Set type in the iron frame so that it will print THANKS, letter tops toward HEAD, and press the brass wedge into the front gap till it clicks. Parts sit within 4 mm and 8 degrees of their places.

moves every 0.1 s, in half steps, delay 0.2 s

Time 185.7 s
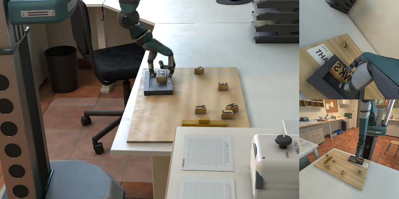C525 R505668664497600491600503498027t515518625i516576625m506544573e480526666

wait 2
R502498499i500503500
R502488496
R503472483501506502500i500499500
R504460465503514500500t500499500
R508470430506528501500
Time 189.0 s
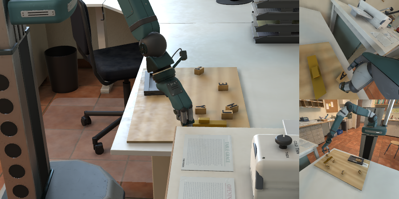C525 R519665565509597524541518411029t515517625i515577626m506544574e461542618

R504522502499502498500
R501514502
R500506500500500500500
hold
hold
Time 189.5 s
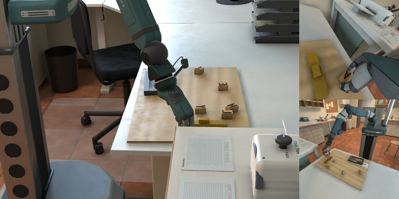C525 R520670566510596524540518410029t515517625i515577626m506544574e462546617

Rt500506500i500495500
hold
Ri500494500
Rt500505500i500494500
Rt500505500i500494500
Rt500502499i500498499
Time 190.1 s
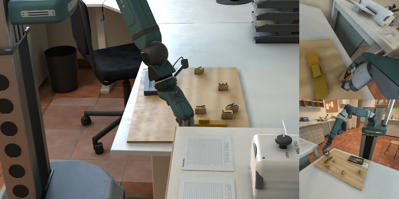C525 R520671566510596524540518410020t515522625i515572626m506544574e462546617

Rt501505498i501494498m500500498
Rm500500497
Rt500506499m500500497
Rm500500497
Rm500500497
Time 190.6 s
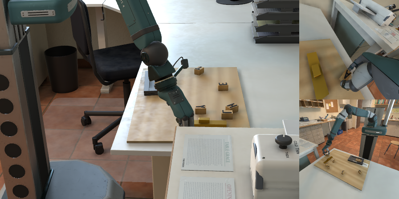C525 R520671566510596524540518410018t515523624i515570625m506544572e462546617

Rm500500497
hold
Rm500500498
R500494500
R500484500500502500500
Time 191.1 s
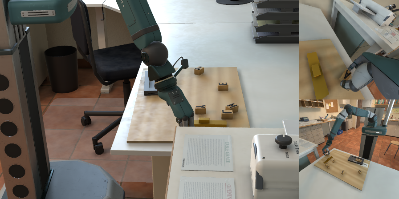C525 R520671566510596524540518410018t515524624i515570625m507544568e462546617

R498464504506510498500
R496452508513520498500
R495462514522536496500
R493484520530552498500
R492498523536560498500
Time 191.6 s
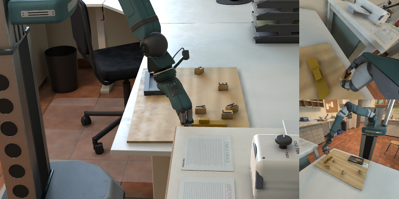C525 R519663567516594531528526407018t515524624i515570625m507544567e461539618

R490502524534564500500
R490502527531564502500
R488502528531564505500
R490502527528566507500
R491502529526566508500
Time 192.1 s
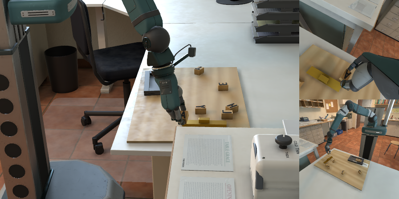C525 R518662575537583542476552418018t515524624i515570625m507544567e462538620

R492502530524566512500
R491502531522566514500
R492502533520566517500
R492500533517566520500
R495500534514566522500
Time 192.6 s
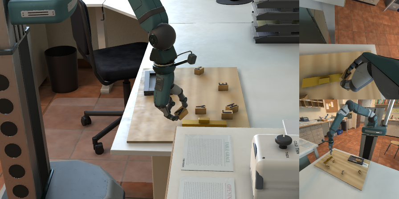C525 R516663582551580531432560458018t515524624i515570625m507544567e464538622

R495500534510566525500
R496500535510566527500t502505499m500500499
R498500534507564530500
R498502534504564532500
R498506531499560533500
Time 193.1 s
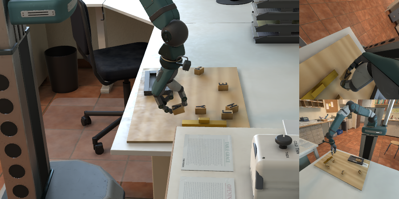C525 R515663590545589510411544512018t516524624i515570625m507544566e468541626

R498518521498542524500
R498528511499520513500
R497528502
R500522500
R500514500
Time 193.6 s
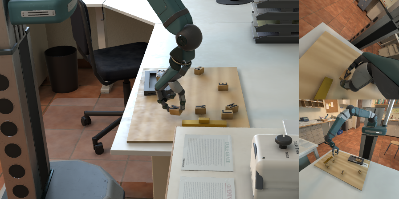C525 R514668595530595497413528539018t516524624i515570625m507544566e473549627

R500508500t499504500i500496500
Rt500501500i500499500
Rt500499500i500501500
Rt500497500i500503500
Rt500496500i500504500
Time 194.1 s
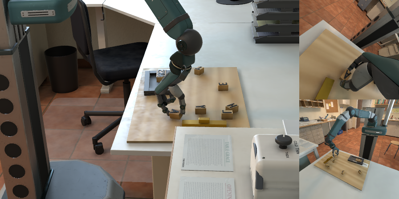C525 R514670595530595497413528539020t516523625i515571625m507544566e473551627

hold
Rt500497500m500500503
Ri500501500m500500505
Ri500501500m500500506
Rm500500505
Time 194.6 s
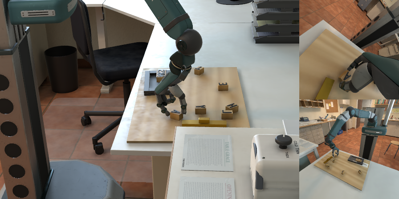C525 R514670595530595497413528539026t516518624i515575625m507544570e473551627

hold
hold
R500494500
R500484500
R499468498501488494500
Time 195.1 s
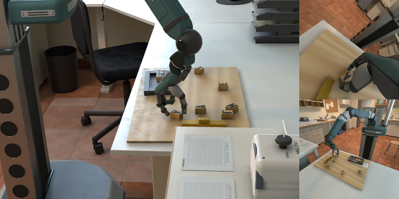C525 R514670595530595497413528539027t516518624i515575625m507544574e473550627

R499460498502474486500i500501500
R498470497502454476500m500500501
R498484497502438469500
R498496497499428468500
R499498498496426471500
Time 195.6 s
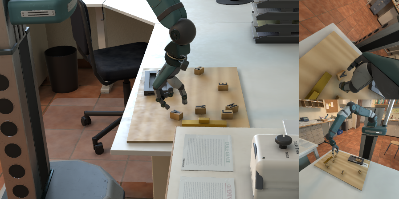C525 R514662594543590510410542513027t516518624i515576625m507544574e469539627

R502498499493426473500
R502498499490424475500t499499500
R502498499488424477500
R502498499486424481500
R504496499483424483500
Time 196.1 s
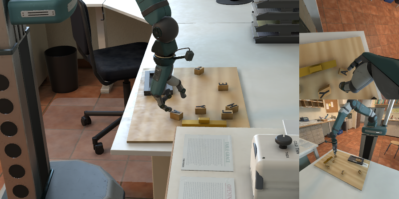C525 R514662595547580536434560454028t515517624i515576625m507544575e465532627

R504496499479424485500
R506496501478426486500
R506496501475426489500
R507496502471426491500
R505496504471426494500
